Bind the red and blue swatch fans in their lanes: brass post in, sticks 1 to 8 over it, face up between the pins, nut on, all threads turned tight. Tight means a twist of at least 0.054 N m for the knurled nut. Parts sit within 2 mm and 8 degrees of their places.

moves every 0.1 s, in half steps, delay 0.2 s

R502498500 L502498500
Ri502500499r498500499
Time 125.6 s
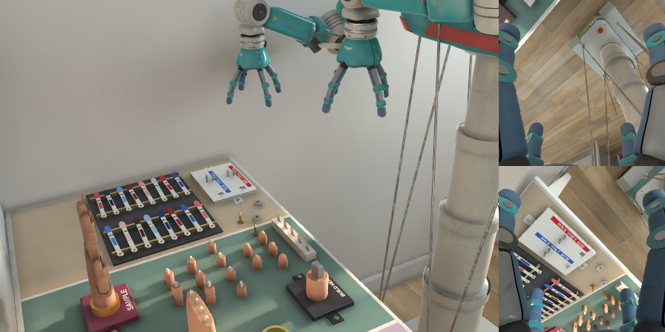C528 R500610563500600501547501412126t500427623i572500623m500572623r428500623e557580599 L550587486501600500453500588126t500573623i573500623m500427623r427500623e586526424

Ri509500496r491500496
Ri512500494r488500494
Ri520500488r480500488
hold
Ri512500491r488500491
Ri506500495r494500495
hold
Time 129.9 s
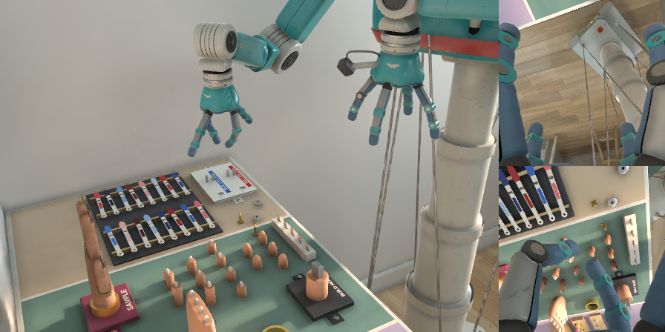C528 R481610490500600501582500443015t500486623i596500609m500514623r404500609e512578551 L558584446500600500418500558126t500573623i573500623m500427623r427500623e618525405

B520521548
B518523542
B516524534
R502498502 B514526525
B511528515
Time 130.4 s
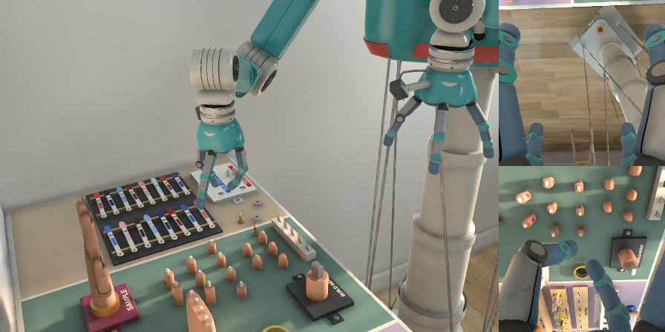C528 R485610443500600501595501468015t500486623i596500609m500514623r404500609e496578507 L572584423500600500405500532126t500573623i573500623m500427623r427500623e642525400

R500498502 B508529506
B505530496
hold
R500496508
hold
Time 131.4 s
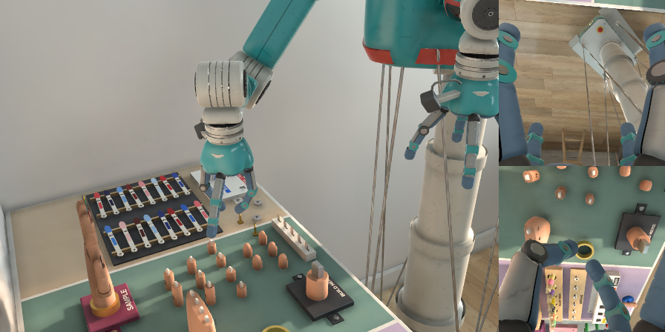C528 R487611430500600501597501475015t500486623i596500609m500514623r404500609e495578498 L575584415500600500403500525126t500573623i573500623m500427623r427500623e645525398

hold
R504500499498498500500
R507500497495498497500
R511502494491496494500e499500506
R516502489489496492500e498500510
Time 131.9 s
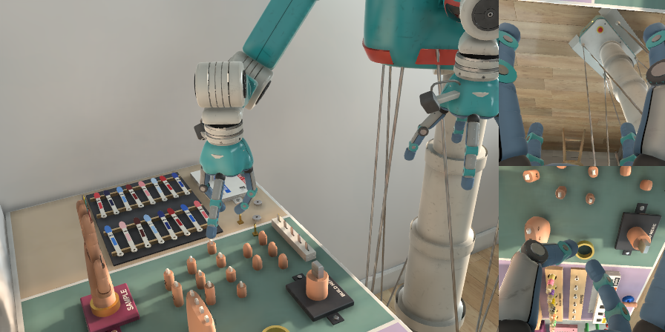C528 R487611430500600500597500475015t500486623i596500609m500514623r404500609e495578498 L575584415500600500403500526126t500573623i573500623m500427623r427500623e645525398

R521504486485494491500e500500512 L502498500
R528504483482492488500e501502516
R534502482478492485500e500502518
R538502481477494483500e500504522
R543498480473494480500e499502524
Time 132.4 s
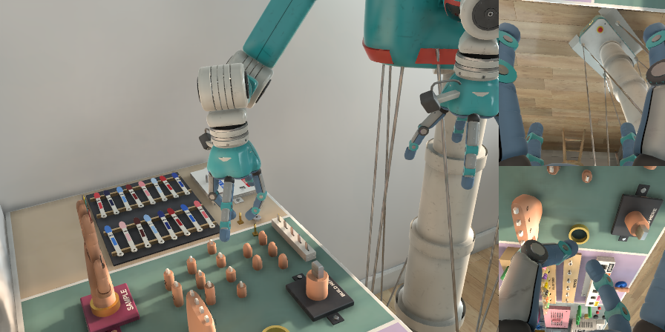C528 R492612426508599489598490480015t500486623i596500609m500514623r404500609e495578501 L575584415500600500403500526126t500573623i573500623m500427623r427500623e645524398

R549494477472494476500e501502527
R553488478469496473500e502502529
R557482481467498471500e502502533
R558474483466500469500e501502535
R556466483466502467500e501500537
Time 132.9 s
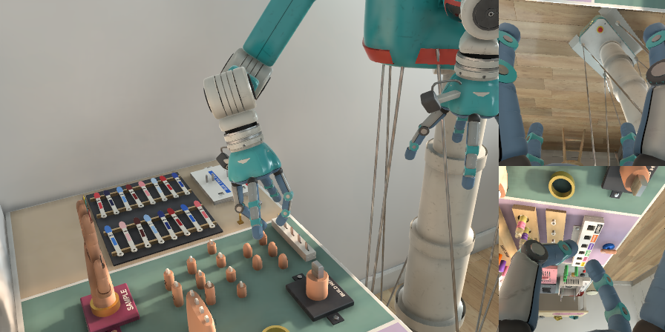C528 R505612419528590466594467491015t500486623i596500609m500514623r404500609e495579508 L575584415500600500403500526126t500573623i573500623m500427623r427500623e645525398

R554458484465506462500e502498539 L500496502
R551450488463512460500e504498542
R542444492466516456500e505498544 L500498502
R532438494466520454500e504496544
R519434496469524453500e504494544
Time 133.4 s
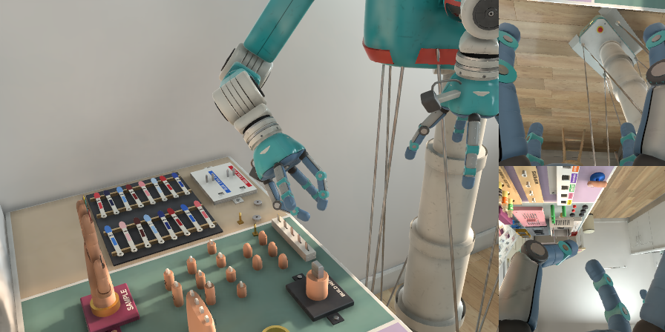C528 R521602414551561439578437503015t500486623i596500609m500514623r404500609e495579518 L575584415500600500403500525126t500573623i573500623m500427623r427500623e645524398

R506434499471530451500e505494544
R491438502475536450500e507492546
R472446507481540451500e507490544
R457454512486544450500e507490544
R444466515489550451500e507490544
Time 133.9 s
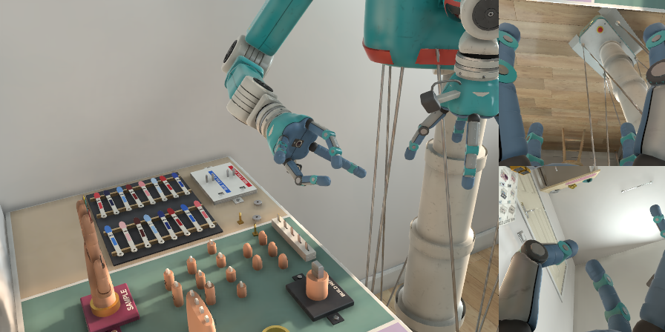C528 R525584412549517415545411508015t500486623i596500609m500514623r404500609e496577530 L575584415500600500403500525126t500573623i573500623m500427623r427500623e645525398

R431480521495554454500e508490542
R419494527500556457500e511488539
R412508533506558460500e511490535
R406526540513560466500e508490530
R405536546520560471500e505490524
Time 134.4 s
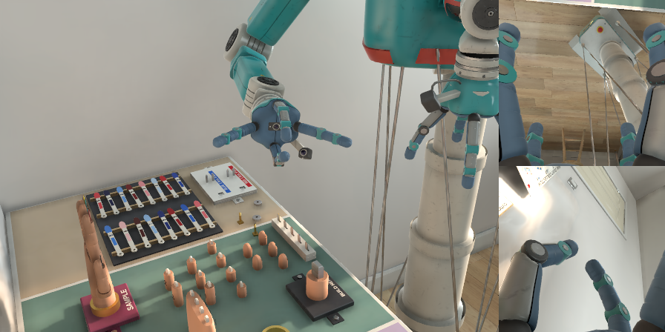C528 R507577417506497400506400503015t500486623i596500609m500514623r404500609e497573541 L575584415500600500403500525126t500573623i573500623m500427623r427500623e645524398

R413546550529558475500e503492517
R424554554539552479500e500494510
R440558557544542482500e497496505
R456558556548532485500e496496501
R472556558552522484500e496498499
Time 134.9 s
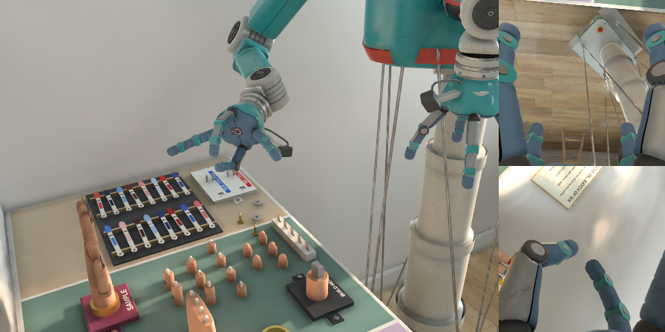C528 R482589429456524413478404485015t500486623i596500609m500514623r404500609e498570547 L575584416500600500403500525126t500573623i573500623m500427623r427500623e645524398

R489552557555514482500e496498497
R505548556553504482500e495500495
R518542555551496480500e495500495
R526536554549492479500e495500495
R533528551547488479500e495498493
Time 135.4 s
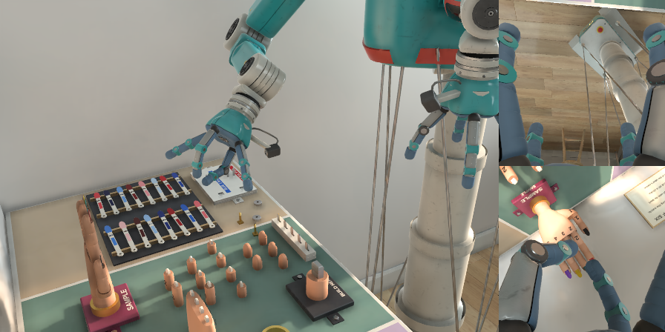C528 R476605446450566444459425448015t500486623i596500609m500514623r404500609e497569548 L575584415500600500403500525126t500573623i573500623m500427623r427500623e645525398

R537520550543482478500e495498495
R539514549539480477500e497500495
R538510546535478478500e497500495
R537504540531478480500e497500495
R535498538528478481500e497500495
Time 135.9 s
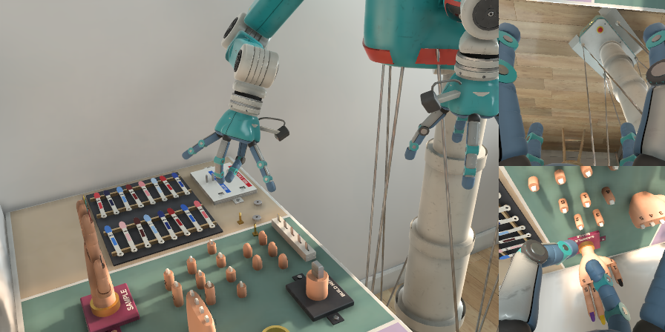C528 R485613461472592473457463417015t500486623i596500609m500514623r404500609e496569547 L575584415500600500403500525126t500573623i573500623m500427623r427500623e645525398

R532494535524480482500e497500495
R527494530520482484500e496500497
R522494525515484487500e498500498
R518494522512486490500e498500498
R513494517510490492500e498500500
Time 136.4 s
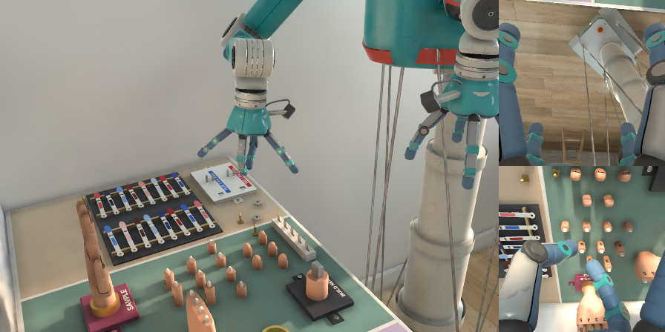C528 R495614471492599493471491405015t500486623i596500609m500514623r404500609e495569546 L575584415500600500403500525126t500573623i573500623m500427623r427500623e645525398

R508494512507492493500e498500498
R505496505
hold
hold
hold
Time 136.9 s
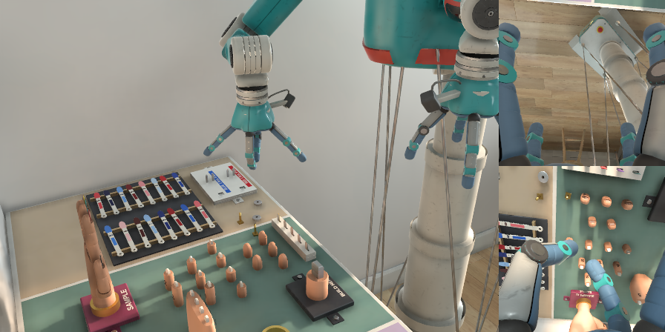C528 R498613475499600501480501402015t500486623i596500609m500514623r404500609e495569546 L575584416500600500403500525126t500573623i573500623m500427623r427500623e645525398

B504500494
B512500483
B521499465
R496500497 L495500495 B529499449
B537498436
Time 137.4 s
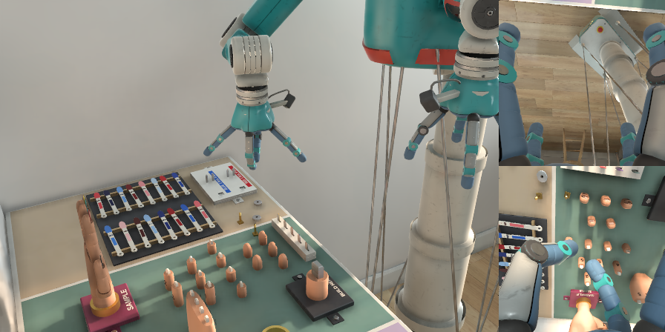C528 R498612474499600500479500402015t500486623i596500609m500514623r404500609e494569544 L574583414500600500404500526126t500573623i573500623m500427623r427500623e643525396

B544496427
B547495424
R498500500 B550494424
B549493427
L500498502 B546491437
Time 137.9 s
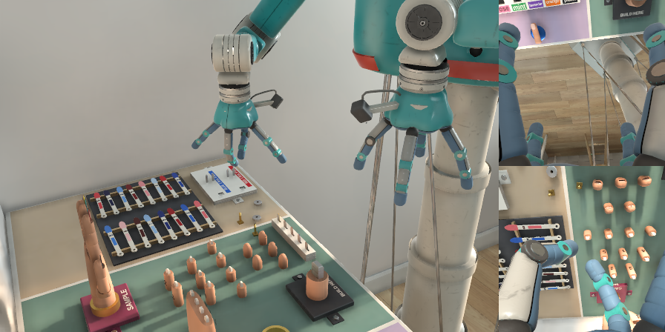C528 R488613480499600501455501411015t500486623i596500609m500514623r404500609e504569550 L547584403500600500413500550126t500573623i573500623m500427623r427500623e605525365

B541490455
B534489473
R500498500 L502498500 B525488484
R500498498 L504498499 B515487498
B506485512
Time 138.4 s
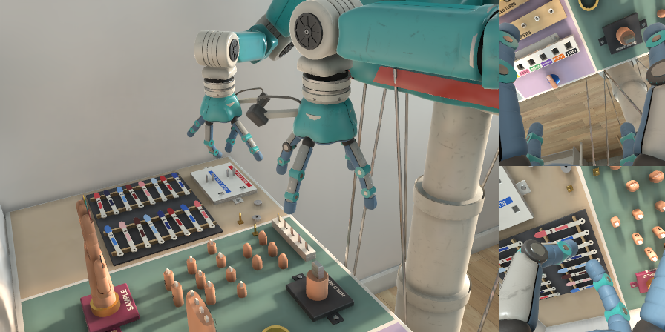C528 R482613489500600501435501424015t500486623i596500609m500514623r404500609e514569552 L520584399501600500428500569126t500573623i573500623m500427623r427500623e573525350

hold
hold
hold
hold
hold
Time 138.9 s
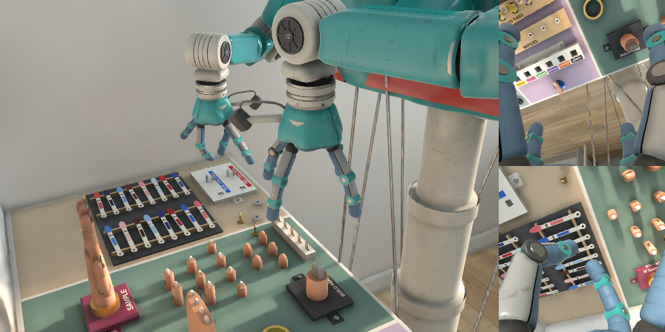C528 R479613485500600501434501425015t500486623i596500609m500514623r404500609e510569549 L517584396501600500428500570126t500573623i573500623m500427623r427500623e569525347

R502502500 L502502500 B500500500
R502512500e493506505 L502512500e498508500
R498528498e484516509 L498528500e498518500
R501540504e486526509 L502540502e496530499
R503548507e490530508 L503548505e498536502
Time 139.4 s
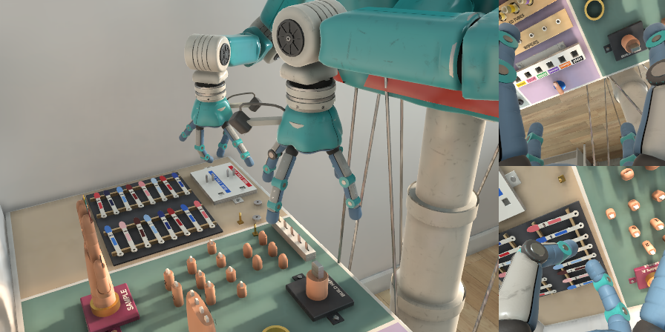C528 R478614484500600501435501424015t500486623i596500609m500514623r404500609e509569548 L516585395500600500428500569126t500573623i573500623m500427623r427500623e569525346

R502548502e493530507 L502546502e498538502
R500540498e493530505 L498542500e498536502
R500534500e493530505 L498536500e498532500
R502536502e491532504 L502536502e498534500
R502538502e491532504 L502536502e498536500
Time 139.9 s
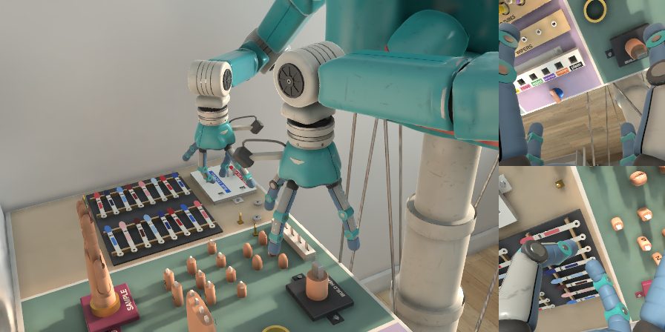C528 R478627485500600501434501425015t500486623i596500609m500514623r404500609e507577551 L517598396501600500428500569126t500573623i573500623m500427623r427500623e569535347

R502538500e489530504 L502538500e500536500
R500534500e487526505 L500534498e498532498
R500522500e483522505 L500522500e498524498
Re485506505
R502498500
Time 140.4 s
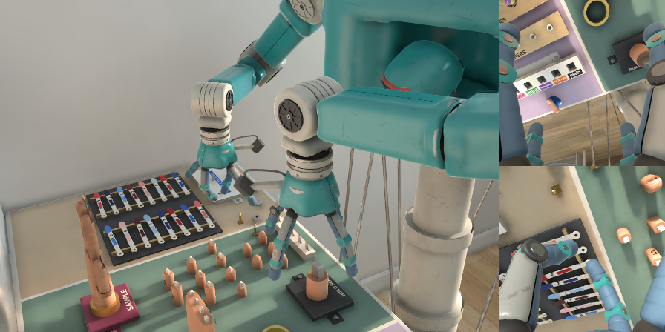C528 R479638485500600501434501425015t500486623i596500609m500514623r404500609e504585553 L516609396501600500428500569126t500573623i573500623m500427623r427500623e568544347

R500496498 L502498498
hold
hold
R516506499 L502498502
R535512497500502500500
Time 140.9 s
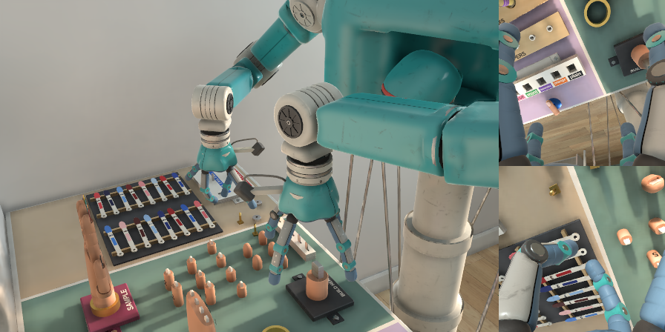C528 R479639485500600501434501425015t500486623i596500609m500514623r404500609e502586553 L517610396500600500428500569126t500573623i573500623m500427623r427500623e568545346

R556522493500504498500
R567530491500506498500
R565536493500506498500
R554538495500506498500
R533534496
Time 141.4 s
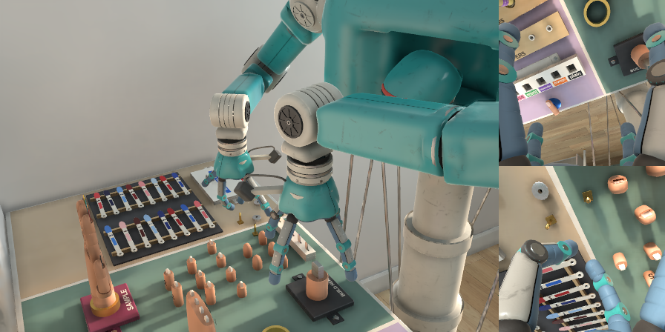C528 R489644484500600501432501426015t500486623i596500609m500514623r404500609e508590553 L517610396501600500428500570126t500573623i573500623m500427623r427500623e568545346

R515528499
R504516501
hold
hold
hold
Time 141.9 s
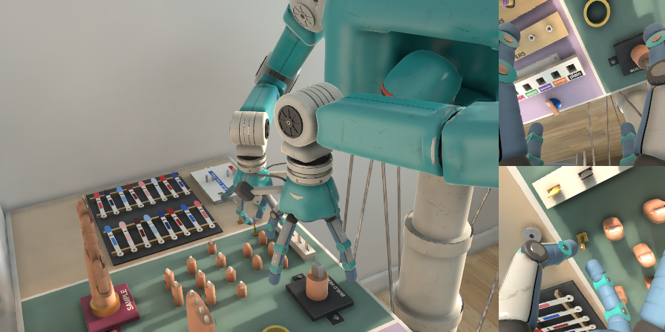C528 R497652483501600502430502428015t500486623i596500609m500514623r404500609e514593552 L517610396500600500428500570126t500573623i573500623m500427623r427500623e568545346

R500510500500490500500
R500522500500482500500
R500522500500486502500
R500516500
R502508500500500500500
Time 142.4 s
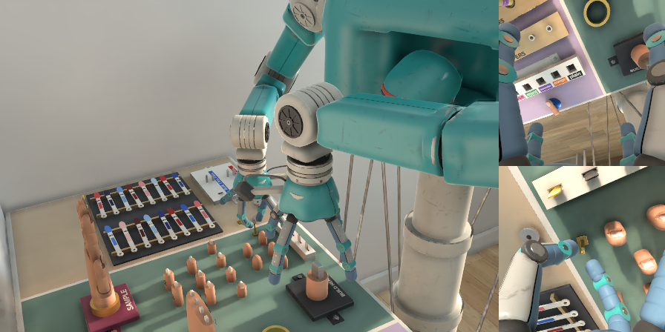C528 R497655483501600502435502424015t500486623i596500609m500514623r404500609e513593552 L517610396500600500428500570126t500573623i573500623m500427623r427500623e568545346

hold
hold
Rt500504500m500496500
Rt500505500m500495500
Rt500505500m500495500
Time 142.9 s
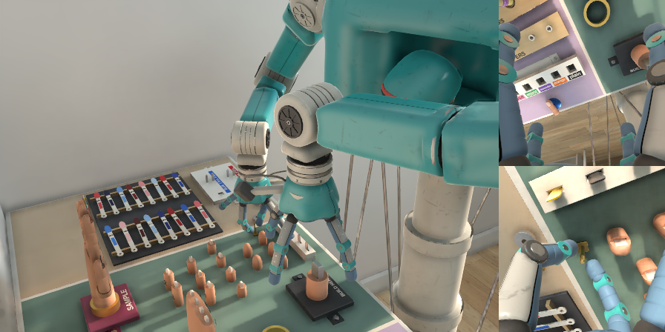C528 R497657483501600502437502423015t500486623i596500609m500514623r404500609e513593552 L517610396500600500428500570126t500573623i573500623m500427623r427500623e568545346

Rt500505500m500494500
Rt500505500m500494500
Rt500505500m500494500
Rt500502499m500497498
Rt500503497i497500502m500494496r503500502
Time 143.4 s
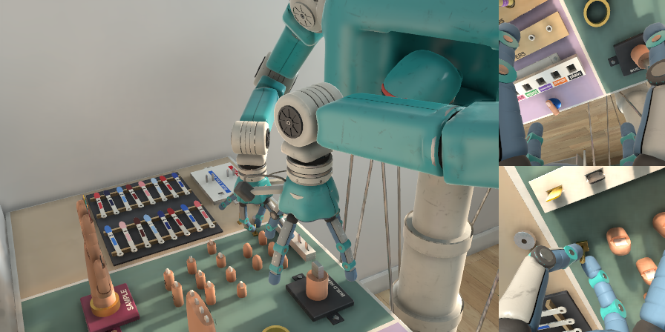C528 R497657483501600502437502423003t500492624i596500609m500508624r404500609e513593552 L517610396500600500428500570126t500573623i573500623m500427623r427500623e568545346

R500498500t500503497i495500504r505500504
R500486502m500495497
R499472506500502500500
R498470518500514500500i497500503r503500503
R498474532500528500500
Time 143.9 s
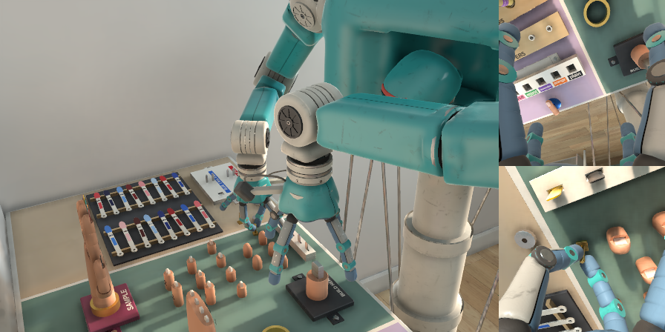C528 R497656483501600502437502423001t500493623i592500612m500507623r408500612e513593552 L517610396500600500428500570126t500573623i573500623m500427623r427500623e568545346

R496482540500534500500
R493490544500536500500t500503499i500500499r500500499
R493494544500538500500
R493494544500538500500
R495494544500538500500
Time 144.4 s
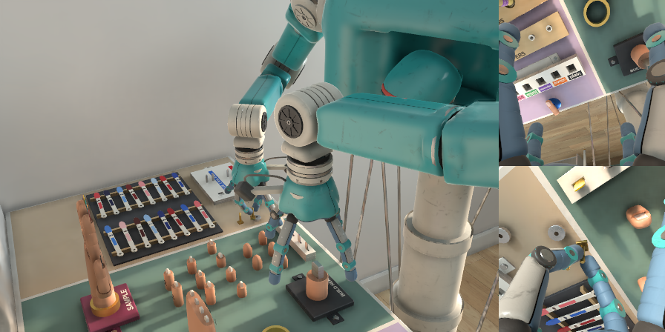C528 R496651491501600502420502440001t500493623i590500614m500507623r410500614e519588558 L517610396500600500428500570126t500573623i573500623m500427623r427500623e568545346

R495494546502538500500
R493494545502538500500
R493496545500538500500
R493496544500538500500
R495496546500538500500
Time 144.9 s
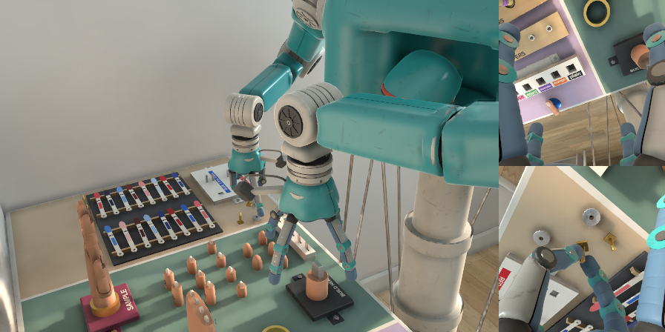C528 R494649504502600502403502476001t500493623i587500616m500507623r413500616e532583564 L517610396501600500428500570126t500573623i573500623m500427623r427500623e568545346

R495496544500538500500
R493496544500538500500
R493496545502538500500
R493496545502538500500
R493498544500538502500
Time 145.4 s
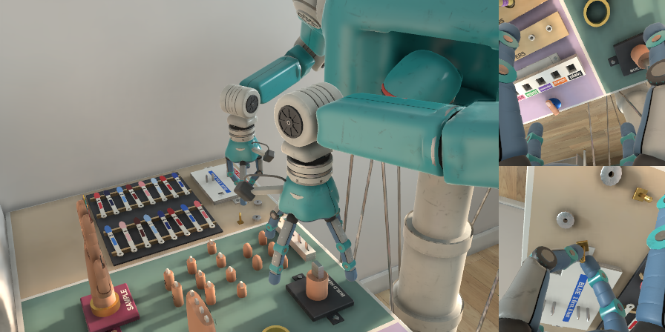C528 R492649515502600501400502508001t500493623i587500616m500507623r413500616e541580565 L517610396500600500428500570126t500573623i573500623m500427623r427500623e568545346

R495500544500538502500
R496504542500534500500
R494510538500530500500
R495516524500518500500
R500518508
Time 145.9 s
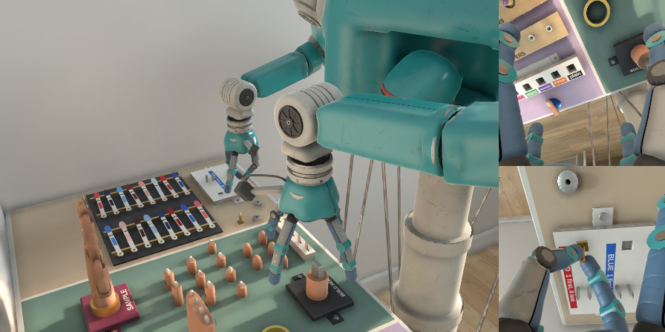C528 R491649527502600501409502542001t500493623i587500616m500507623r413500616e549579564 L517610396500600500428500570126t500573623i573500623m500427623r427500623e568545346

hold
R500502500
hold
hold
hold
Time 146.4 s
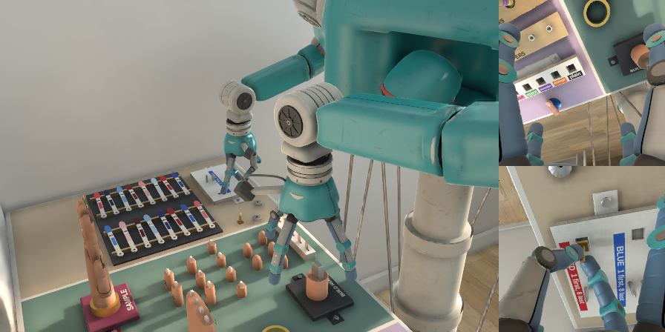C528 R490653530502600500413502549001t500493623i587500616m500507623r413500616e551581563 L517610396500600500428500570126t500573623i573500623m500427623r427500623e568545346

R500500500498498498500t500503498m500497498
R500502502497496495500
R500502502496496497500
R500502500
R502504500
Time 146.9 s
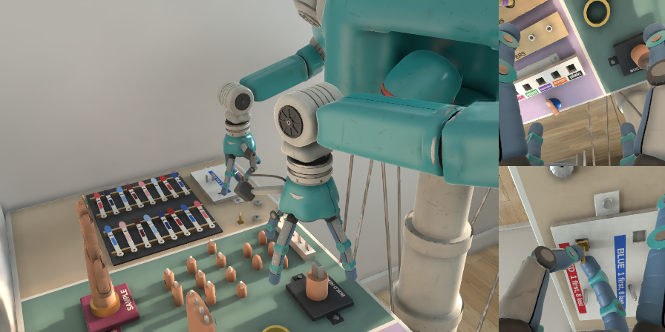C528 R490653530504600499412504548001t500493623i587500616m500508623r413500616e550580563 L517610396500600500428500570126t500573623i573500623m500427623r427500623e568545346

R500504500
R500504500
hold
hold
hold
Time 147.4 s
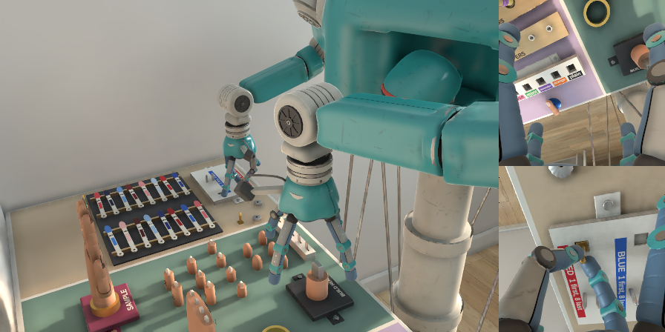C528 R490655530504600499412504547001t500493623i587500616m500508623r413500616e549581563 L517610396500600500428500570126t500573623i573500623m500427623r427500623e568545346

hold
Rt500501499i502500498m500498499r498500498
Rt500499500i501500500m500499500r499500500
Rt500498500m500502500
Rt500497500m500503500
Rt500496500m500505500
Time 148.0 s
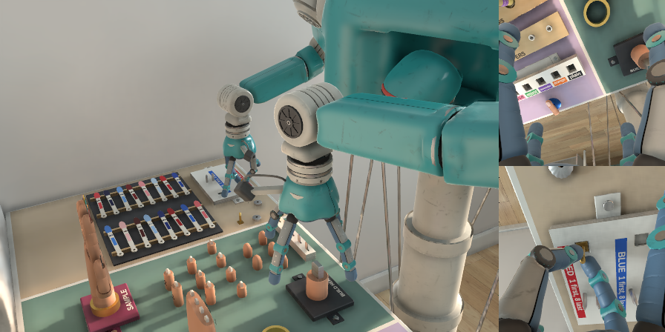C528 R490655530504600499412504547003t500492623i587500616m500508624r413500616e549581563 L517610396500600500428500570126t500573623i573500623m500427623r427500623e568545346

Rt500495500i503500498m500505500r497500498
Ri505500496r495500496
Ri506500495r494500495
Ri505500496r495500496
Ri505500495r495500495
R500488500i505500495r495500495
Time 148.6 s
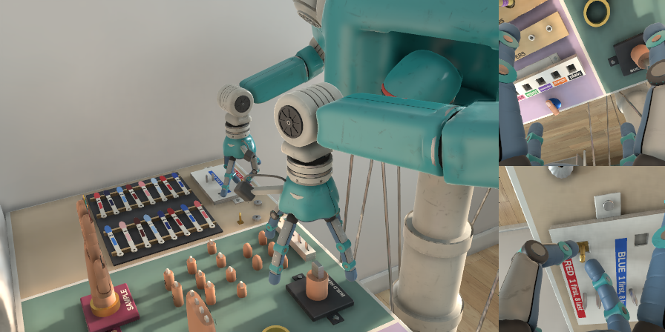C528 R490655530504600499412504547014t500486623i591500613m500514623r409500613e549581563 L517610396500600500428500570126t500573623i573500623m500427623r427500623e568545346

R500470500i503500497r497500497
R502462500i502500498r498500498
R502464500i502500498r498500498
R500476500i502500498r498500498
R500488502i502500498r498500498
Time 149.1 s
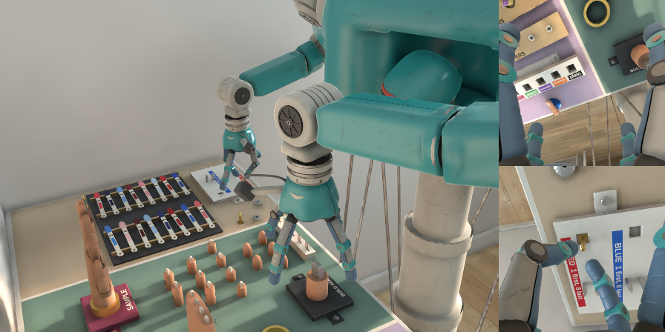C528 R490649530504600499412504547014t500486623i593500612m500514623r407500612e550579564 L517610396500600500428500570126t500573623i573500623m500427623r427500623e568545346

Ri504500496r498500498
Rr498500498
hold
Rt500497502m500503501r498500498
Rt500483505m500517504r498500498
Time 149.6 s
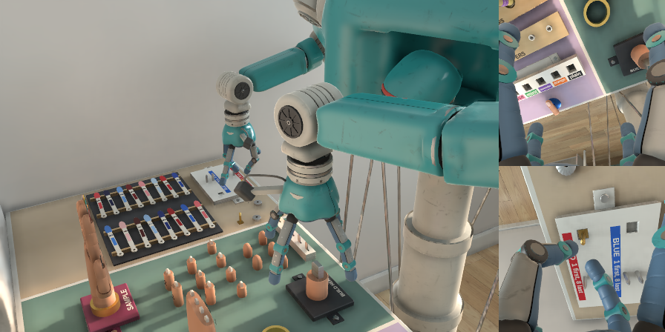C528 R490647530504600499412504547014t500486623i592500612m500514623r409500613e550577565 L517610396500600500428500570126t500573623i573500623m500427623r427500623e568545346

Rt500462506m500538505
Rt500452501m500551500
Rt500460496m500545496
Rt500473493
hold
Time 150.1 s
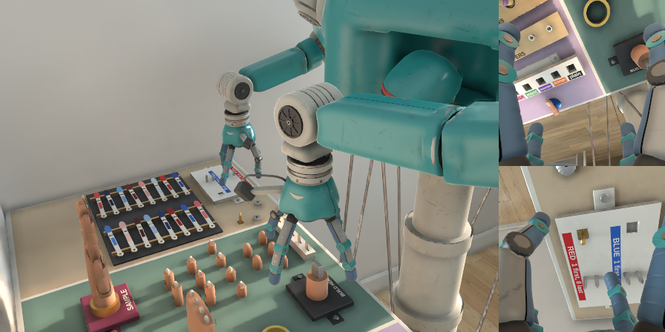C528 R490647530504600499412504547106t500440628i592500612m500559627r411500615e550577565 L517610396500600500428500570126t500573623i573500623m500427623r427500623e568545346

hold
hold
Rt500500501
R500498498500498500500t500512501m500492500r492500494
R501500494500492500500t500513500m500488499
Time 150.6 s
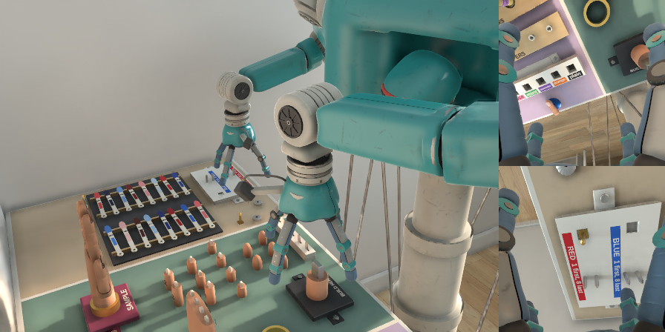C528 R490647530504600499412504547126t500426623i592500612m500572624r411500615e550577565 L517610396500600500428500570126t500573623i573500623m500427623r427500623e568545346

R500500490500488500500m500489499
R498500487500486500500t500508499m500490499
R499500484500484500500t500507500m500489500
R500502482500482500500t500506500m500488500
R500502482500480500500t500506500m500488500
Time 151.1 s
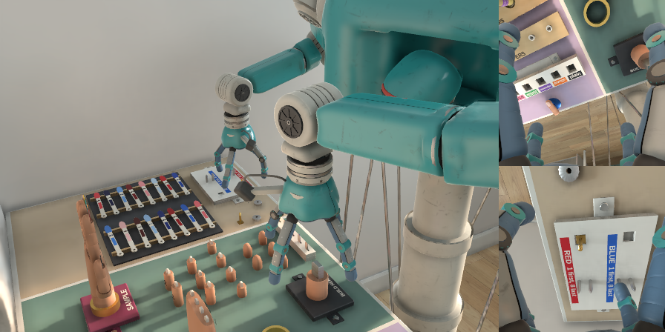C528 R490648527504600499407504537100t500443623i592500612m500556623r406500610e547578565 L517610396500600500428500570126t500573623i573500623m500427623r427500623e568545346

R500502482500478502500t500506500m500488498
R500502482500476502500t500507500m500488494
R500502480500476500500t500507500m500488491
R500500480500478500500t500508499m500487490
R500502480500478500500t500508497m500488493
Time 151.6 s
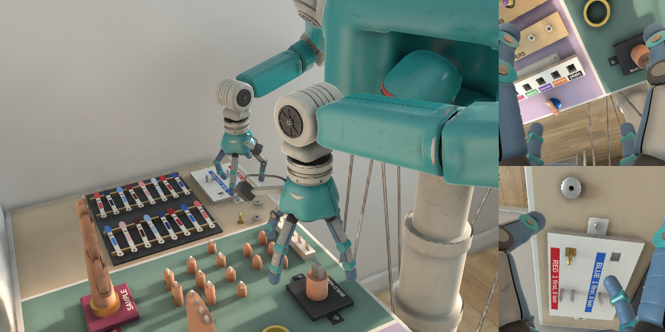C528 R490649523504600500402504519075t500451623i592500612m500539620r405500610e544578566 L517610396500600500428500570126t500573623i573500623m500427623r427500623e568545346

R500502480500478500500t500509494m500489496
R500502480498476500500t500510492m500490499
R500502480498476502500t500512491m500487500
R500502480500478502500t500511493m500492500
R500502480500478500500t500508496m500494499
